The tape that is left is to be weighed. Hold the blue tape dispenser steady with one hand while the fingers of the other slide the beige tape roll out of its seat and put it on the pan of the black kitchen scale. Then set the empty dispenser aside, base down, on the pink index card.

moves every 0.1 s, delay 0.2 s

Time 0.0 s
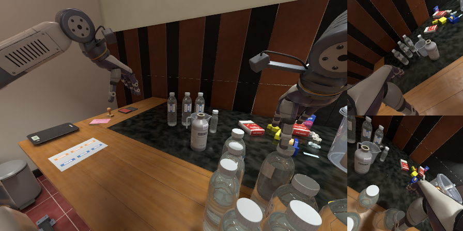C523 R567546326500600500552500585096t515488623i521606624m504606625r487607622l472604602e611533255 L454532369500600500448500414096t515512623i521394624m504394625r487393622l472396602e387526303

hold
R500499500 L500499500
R500495500e500495500 L500495500e500495500
R500490500e500490500 L500490500e500490500
R500486500e500485500 L500486500e500486500
R500482500e500482500 L500482500e500482500
R500478500e500479500 L500478500e501478500
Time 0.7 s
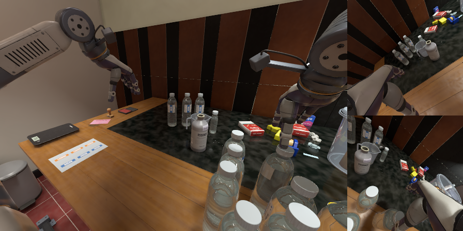C523 R567545326500600500552500585096t515488623i521606624m504606625r487607622l472604602e611532255 L454531369500600500448500414096t515512623i521394624m504394625r487393622l472396602e387525303

R500474500e499476500 L500474500e502475499
R500475500e499477500 L500475500e502476499
R500479500e500479500 L500479500e500479500
R500479500e500479500 L500480500e500480500
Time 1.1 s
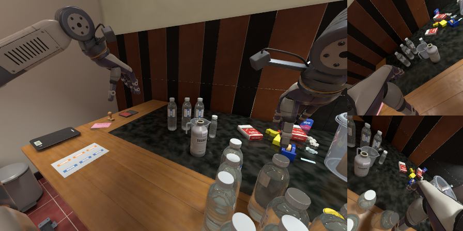C523 R567544326500600500552500585096t515488623i521606624m504606625r487607622l472604602e611533255 L454530369500600500448500414096t515512623i521394624m504394625r487393622l472396602e388525302

R500480500e500480500 L500480500e500480500
R499479500e500480500 L500479500e500479500
R500480500e500480500 L500480500e499480500
R500479500e500479500 L500479500e500479500
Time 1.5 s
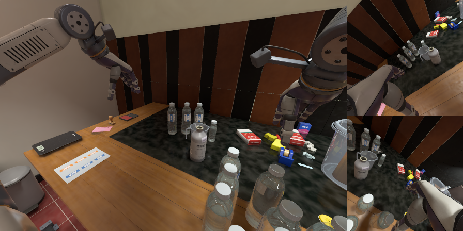C523 R567544326500600500552500585096t515488623i521606624m504606625r487607622l472604602e610531255 L454530369500600500448500414096t515512623i521394624m504394625r487393622l472396602e388523302

R500480500e500480500 L500480500e500480500
R500481500e500480500 L500480500e500480500
R500481500e501481500 L500481500e499481500
R500479500e500479500 L500479500e500479500
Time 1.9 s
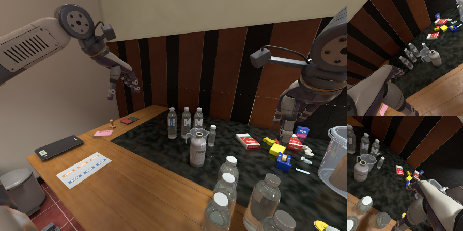C523 R567544326500600500552500585096t515488623i521606624m504606625r487607622l472604602e610531255 L454530369500600500448500414096t515512623i521394624m504394625r487393622l472396602e388523302

R500479500e500479500 L500480500e500480500
R500481500e500480500 L500481500e500481500
R500480500e500480500 L500480500e500480500
R500479500e500480500 L500479500e500479500
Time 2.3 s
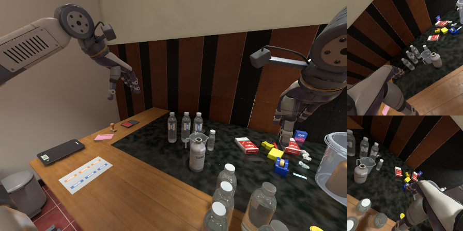C523 R567544326500600500552500585096t515488623i521606624m504606625r487607622l472604602e610531255 L454530369500600500448500414096t515512623i521394624m504394625r487393622l472396602e388524302

R500478500e500479500 L500479500e500479500
R500480500e500480500 L500480500e500480500
R500481500e500480500 L500481500e500481500
R500482500e501481500 L500481500e499481500
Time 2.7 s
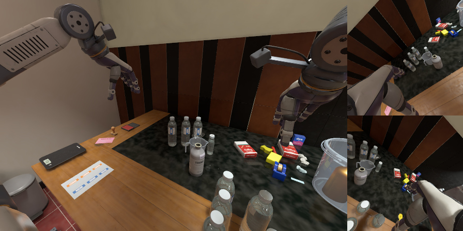C523 R567544326500600500552500585096t515488623i521606624m504606625r487607622l472604602e610531255 L454530369500600500448500414096t515512623i521394624m504394625r487393622l472396602e388523302

R500479500e500479500 L500479500e500479500
R500479500e500479500 L500479500e500479500
R500480500e500480500 L500480500e500480500
R500483500e501482500 L500483500e499482501
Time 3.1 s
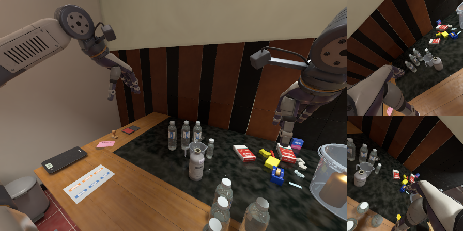C523 R567544326500600500552500585096t515488623i521606624m504606625r487607622l472604602e610531255 L454530369500600500448500414096t515512623i521394624m504394625r487393622l472396602e388523302

R500487500e502484500 L500487500e497485501
R500491500e502489500 L500491500e498490501
Re501495499
hold
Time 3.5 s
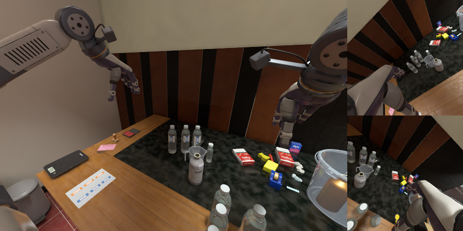C523 R567546326500600500552500586096t515488623i521606624m504606625r487607622l472604602e611533255 L454532369500600500448500414096t515512623i521394624m504394625r487393622l472396602e387526303

hold
hold
hold
B500500498
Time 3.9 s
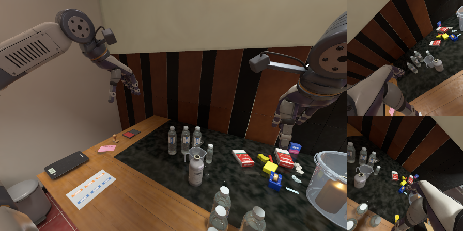C523 R567546326500600500552500585096t515488623i521606624m504606625r487607622l472604602e611533255 L454532369500600500448500414096t515512623i521394624m504394625r487393622l472396602e387526303

B500498492
B500496482
B500494471
B500492460
B501490451
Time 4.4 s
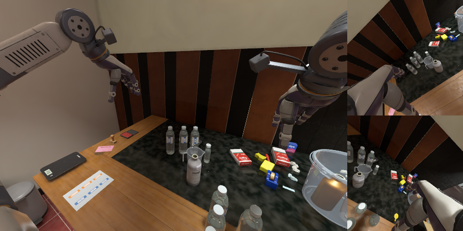C523 R567546326500600500552500585096t515488623i521606624m504606625r487607622l472604602e612533253 L454532369501600500448500414096t515512623i521394624m504394625r487393622l472396602e389526304

B501488443
B501486436
B502485430
B504484424
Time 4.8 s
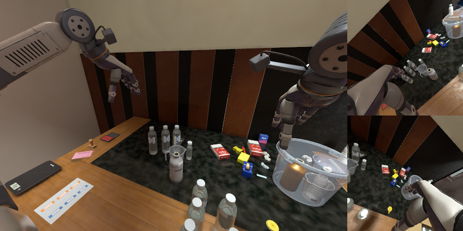C523 R567546326500600500552500585096t515488623i521606624m504606625r487607622l472604602e613533251 L454532369500600500448500414096t515512623i521394624m504394625r487393622l472396602e390526305

B505483421
B505483420
B507484420
B508484420
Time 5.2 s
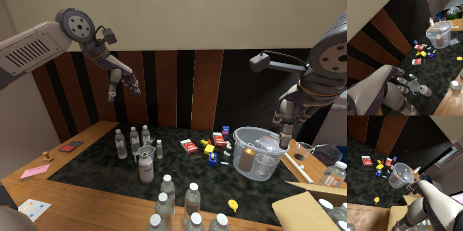C523 R567546326500600500552500585096t515488623i521606624m504606625r487607622l472604602e613533250 L454532369500600500448500414096t515512623i521394624m504394625r487393622l472396602e391526305

B508485421
B509486425
B509488430
B508490437
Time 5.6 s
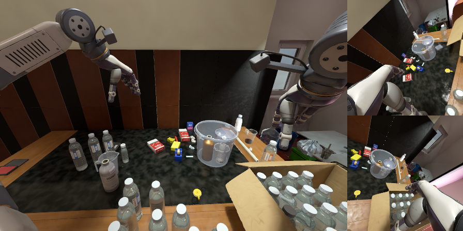C523 R567546326500600500552500585096t515488623i521606624m504606625r487607622l472604602e613533251 L454532369500600500448500414096t515512623i521394624m504394625r487393622l472396602e391526306

B507491444
B507493452
B506495461
B504496471
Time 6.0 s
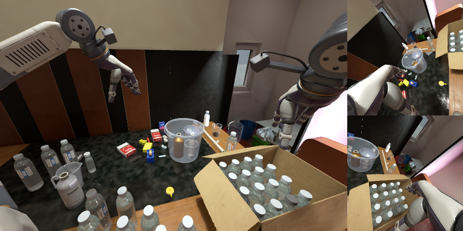C523 R567546326500600500552500586096t515488623i521606624m504606625r487607622l472604602e612533253 L454532369500600500448500414096t515512623i521394624m504394625r487393622l472396602e389526305

B503497482
B502499492
hold
hold
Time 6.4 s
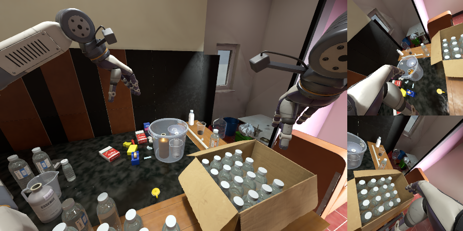C523 R567546326500600500552500586096t515488623i521606624m504606625r487607622l472604602e611533254 L454532369500600500448500414096t515512623i521394624m504394625r487393622l472396602e387526303

hold
hold
hold
hold
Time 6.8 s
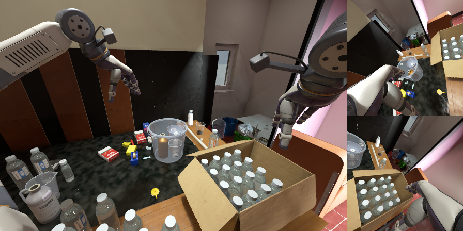C523 R567546326500600500552500585096t515488623i521606624m504606625r487607622l472604602e611533255 L454532369500600500448500414096t515512623i521394624m504394625r487393622l472396602e388526303

Li498500500m500512501r500507501l500501500
Li496500500m500543488r500533498l502518507
Li495500500m501558464r502561474l505549500
Lm502543455r502554453l507562474
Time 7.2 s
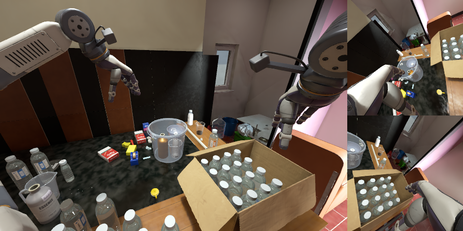C523 R567546326500600500552500585096t515488623i521606624m504606625r487607622l472604602e611533255 L454532369500600500448500414096t515512623i520394624m504402626r487398622l472397603e387526303

Li498500500m502519466r504530452l505543455
Lr502507473l503514462
Lm500502493r500501492l501500481
Lm500500495r500500495l501500493
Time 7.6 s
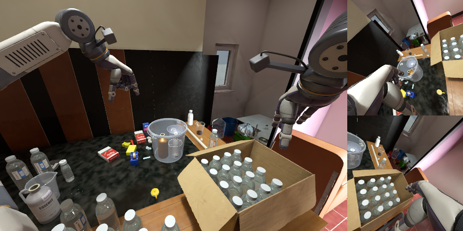C523 R567546326500600500552500585096t515488623i521606624m504606625r487607622l472604602e611533255 L454532369500600500448500414071t515512623i516395624m506455580r490460574l478462572e387526303

Lm500500497r500499496
L499501502l500500498
L496504504500501499500
L493507508500502499500e496506499
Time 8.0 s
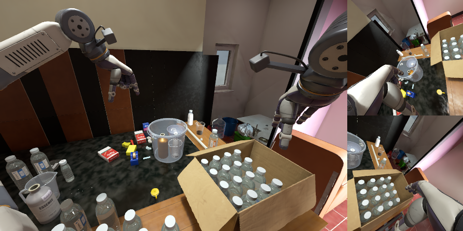C523 R567546326500600500552500585096t515488623i521606624m504606625r487607622l472604602e611533255 L454532369500600500448500414072t515512623i515394624m506456574r490460567l479461560e387526303

L490509511500503498500e496506498
L487512514500504497500e494508498
L484516516501505497500e493512499
L482520519501505497500e492515499
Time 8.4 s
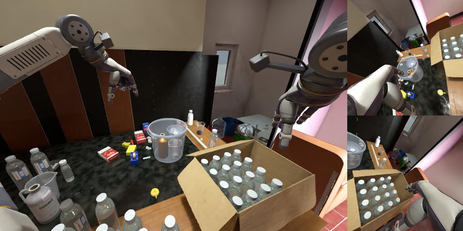C523 R567546326500600500552500585096t515488623i521606624m504606625r487607622l472604602e611533255 L451535373503600500445501416072t515512623i515394624m506456574r490460566l479461560e385529303

L481524522502506496500e493517501
L480529525503506496500e492519501
L479533527503506496500e493521502
L479537527504507496500e494522504
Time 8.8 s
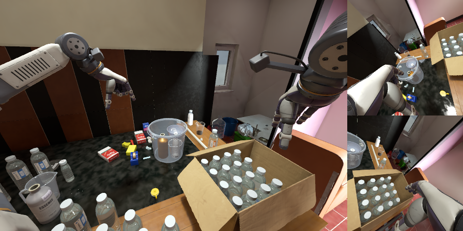C523 R567546326500600500552500585096t515488623i521606624m504606625r487607622l472604602e611533255 L443544382508600502439506421072t515512623i515394624m506456574r490460566l479461560e382536303

L480542528505507496500e494524503
L481547529506507497500e495526504
L483551529507506498500e497525506
L486555529508506499500e499525508
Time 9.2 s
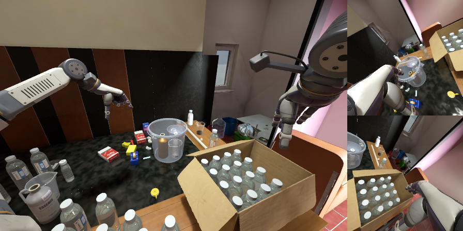C523 R567546326500600500552500585096t515488623i521606624m504606625r487607622l472604602e611533255 L435561393514599507432515428072t515512623i515394624m506456574r490460566l479461560e380546304

L488557528508507500500e501526509
L491558526508507501500e503524511
L494560525509506503500e503524511
L497559522510505505500e505521512
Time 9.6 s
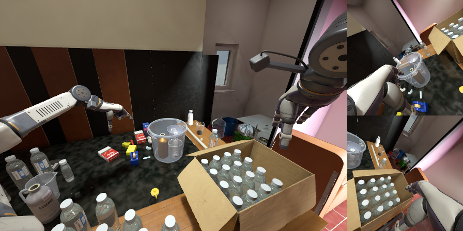C523 R567546326500600500552500585096t515488623i521606624m504606625r487607622l472604602e611533255 L430581404517598514426522436072t515512623i515394624m506456574r490460566l479461560e380555307

L499559520510506506500e507520512
L500557518509506508500e508520513
Re500499500 L502553517509506509500e510517513
L503550516510506510500e510514513
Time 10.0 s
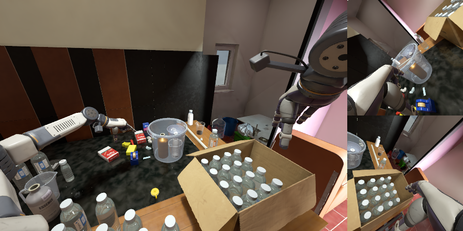C523 R567546326500600500552500585096t515488623i521606624m504606625r487607622l472604602e611533255 L428610415512595527418525448072t515512623i515394624m506456574r490460566l479461560e383567314

L504544514510507511500e510511512
L503542511508507512500e511509512
L503536511508506511500e511507511
L502531510508505511500e510507510
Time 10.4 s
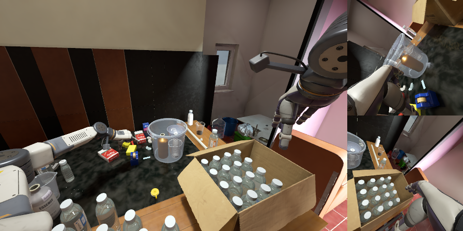C523 R567546326500600500552500585096t515488623i521606624m504606625r487607622l472604602e611533255 L429630422501592539411518459072t515512623i515394624m506456574r490460566l479461560e388572319

L501526508507505511500e509506509
L501521507506505510500e508504507
L501516507505504508500e508502507
L500512506504504507500e507501506
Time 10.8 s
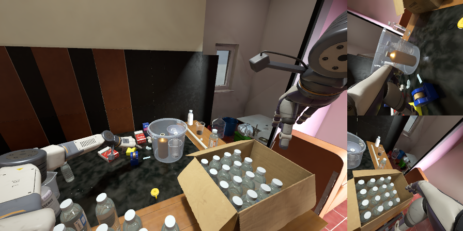C523 R567546326500600500552500585096t515488623i521606624m504606625r487607622l472604602e611533255 L429641426491587548406509467072t515512623i515394624m506456574r490460566l479461560e392574323

L500508504503503505500
L500506502502502503500
hold
L500500500501500501500
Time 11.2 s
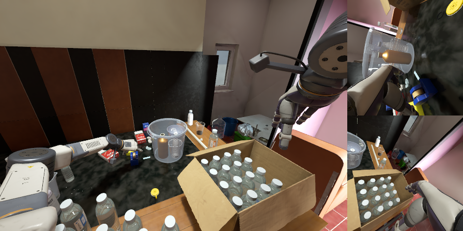C523 R567546326500600500552500585096t515488623i521606624m504606625r487607622l472604602e611533255 L429647429485583554404501473072t515512623i515394624m506456574r490460566l479461560e395576326

L500500500
L500500500
hold
L499509504
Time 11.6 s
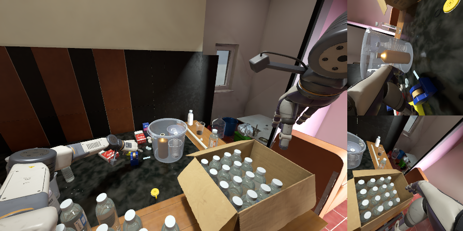C523 R567546326500600500552500585096t515488623i521606624m504606625r487607622l472604602e611533255 L429647429484582556404500473072t515512623i515394624m506456574r490460566l479461560e395576326

L497525512
L496535518
L496534519500500499500
L496527516t500489501i500511501
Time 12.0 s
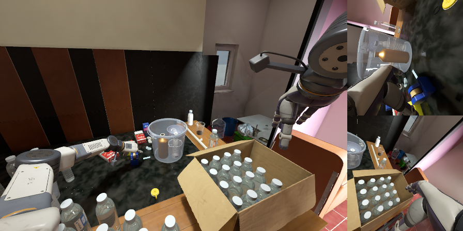C523 R567546326500600500552500585096t515488623i521606624m504606625r487607622l472604602e611533255 L428652432485582555404500473072t515512623i515394624m506456574r490460566l479461560e398579328

L497520512500500500500e529526510
L498512507t500486501i500513501e521519506
L499506502t500488500
Lt500494500i500506500
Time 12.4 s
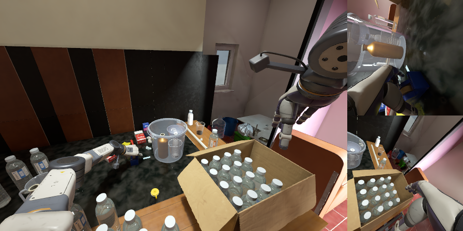C523 R567546326500600500552500585096t515488623i521606624m504606625r487607622l472604602e611533255 L426664439486582555404501474056t515502624i515405625m506456574r490460566l479461560e413593334

Lt500495500i500505500
Lt500495500i500505500
Li500505500
Lt500496500i500505500
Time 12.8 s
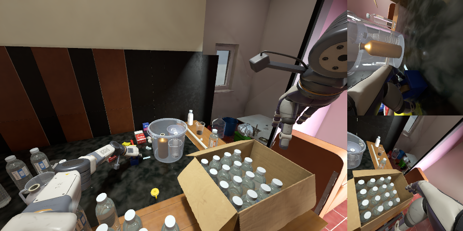C523 R567546326500600500552500585096t515488623i521606624m504606625r487607622l472604602e611533255 L426665439485582555404500474043t515493624i515413625m506456574r490460566l479461560e413593334

Lt500496500i500505500
Li500505500
Lt500497500i500505500
Lt500497500i500505500
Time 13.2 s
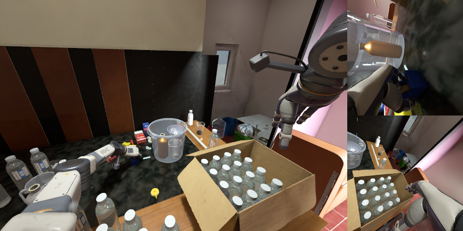C523 R567546326500600500552500585096t515488623i521606624m504606625r487607622l472604602e611533255 L426665439485582555404500474034t515487624i516419625m506456574r490460566l479461560e413593334

Lt500501500i499500500
Lt501489499i501511499m500500498r500500498l500500499
Lt501477496i502522495m500500497r500500497l500500497
Lt502468492i503531491m500500497l501500497
Li503530491m500500497r500500497
Lt502467492i504532491m500500497r500500497l501499497
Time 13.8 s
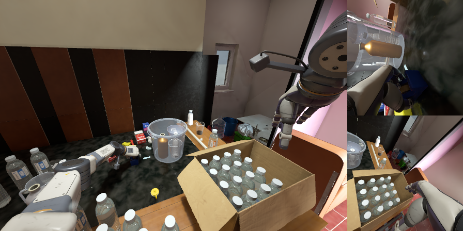C523 R567546326500600500552500585096t515488623i521606624m504606625r487607622l472604602e611533255 L426665439485582555404500474030t515485624i515424625m506456572r490460564l479461558e413593334

Lm500500497
Lm500500497r500500497l500500498
Lt502467491m500500497r500500497l500500498
hold
Rt500511501i500489501m500488500r500488500l500491504 L500490499500502500500m500500497r499499497l500499498
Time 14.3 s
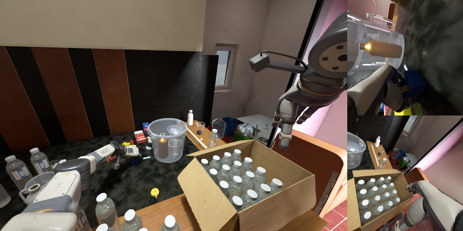C523 R567546326500600500552500585096t515488623i521606624m504606625r487607622l472604602e611533255 L426665439485582555404500474029t515485624i514424625m506456568r491460560l479460554e413593334

L500473499501506499500
Rt500514501i500487500m500488500r500489500l500493503 L500457498502509499500
Rt500504501i500499500m500499500r500495500l500496502 L502447494502511499500i506532490m500499498r500499499l500499499
Rt500515501i500493501m500496500r500495500l501496502 L504444491502512498500
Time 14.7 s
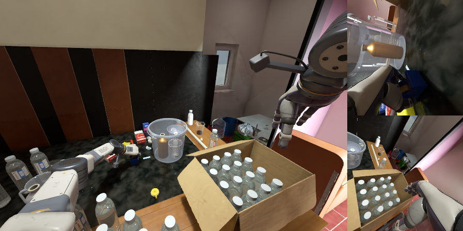C523 R567546326500600500552500585082t515498624i521595625m504596625r488596622l472596606e611533254 L426658439489582557402501479029t515484624i514424625m506456564r490459557l479459552e408588332

Rt500504500i500497500m500499500 L507444490502513498500e481475492
Rt501515499i500490500m500495500l500498501 L510447487502512499500r500498499e482476493
Rt500495499i500501499m500497500 L512448484502512499500e482479489
Ri500502500m500498500 L514451481502512498500e484482490
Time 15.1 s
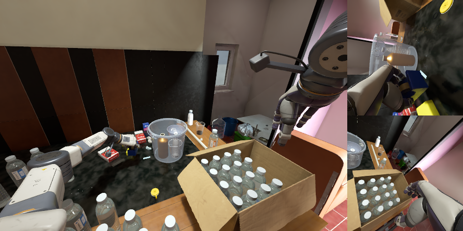C523 R567546326500600500552500585066t515509625i521588626m504592625r488590622l473592608e611533255 L429635435500580560400503497029t514484624i518424626m506455563r490458556l478459551e399578329

L517452478502513498500
L520455474502512499500
L523458471502512499500
L526461469502512498500t504468492i501532490
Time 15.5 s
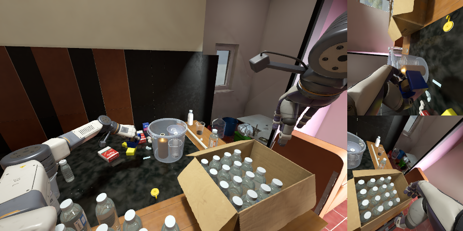C523 R567546326500600500552500585070t515505624i521589626m504589625r488590622l472592608e611533254 L436614427513578562401504515029t514484624i518424626m506455563r490457556l478458551e392571323

L527466467502513498500
L529470465502513498500
L531473463502512498500
L532476461502512499500
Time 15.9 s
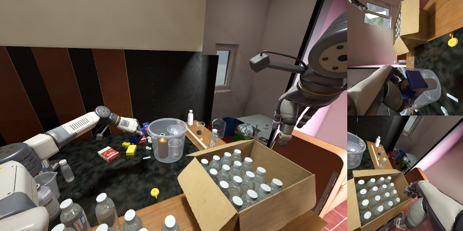C523 R567546326500600500552500585070t515504624i521589626m504589625r488590622l472592608e611533255 L447599413525575561405505532029t515484624i515424625m506455563r490457556l478458551e387567318

L532480461502512499500
L533483460501513498500
L533486460501513498500
R494502500500496501500e500497498 L534489459502513499500
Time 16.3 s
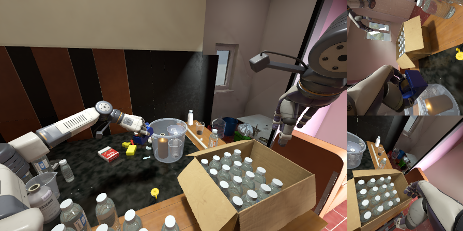C523 R567546326500600500552500585070t515504624i521589626m504589625r488590622l472592608e611533255 L460590399535573559411505546029t516484625i515424625m506455563r490457556l478458551e384565315

R482505501500490502500e500495497 L535490459502512499500
R474507501501485503500e499499501 L535492459502512498500
R471508502501483503500 L534495459502512498500
R472511502500483503500 L534497459502512498500
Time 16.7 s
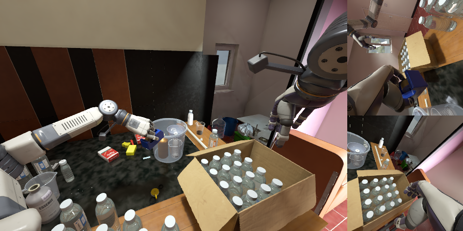C523 R562547326498600500544501590070t515504624i521589626m504589625r488590622l472592608e611532254 L476585379547571553423505563029t516484625i515424625m506455563r490457556l478458551e383564313

R473512502500483503500 L535499459502513499500
R473514502501483504500 L536500458502513499500
R474515501501483504500 L536502458502512499500
R476516501500484504500 L534503459502512498500
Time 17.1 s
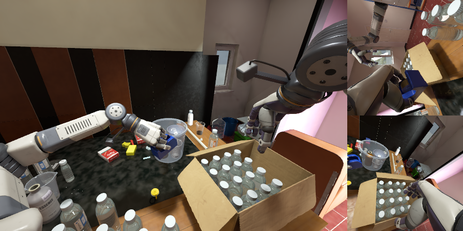C523 R550552327494600499519502598070t515504624i521589626m504589625r488590622l472592608e610537258 L492584362558568545435504576029t516484625i515424625m506455563r490457556l478458551e385566316

R477518501500484503500 L534504459501513498500e515506518
R479522501501483503500 L535505459501513499500t500467491e519505521
R481524501501483504500 L535506459502512499500
R486525500500484504500 L535508459502512498500
